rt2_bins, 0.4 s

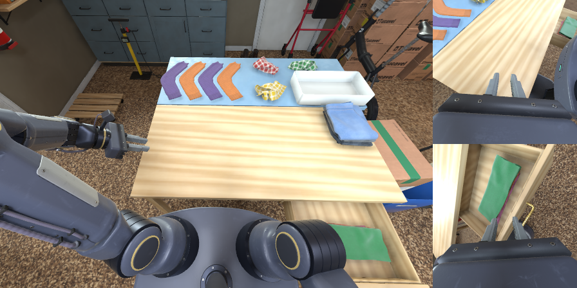R -57 -545 865, 52 7 -85, -73 -48 -48, 33. L 361 270 1010, 30 -64 -71, -91 -42 0, 25. Base. Camera 39 2 1528, 54 2 -84, 3 -100 0

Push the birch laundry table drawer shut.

0 103 148 109 154 104 84 185 128 128 128 128 128 128 196 128 128 128
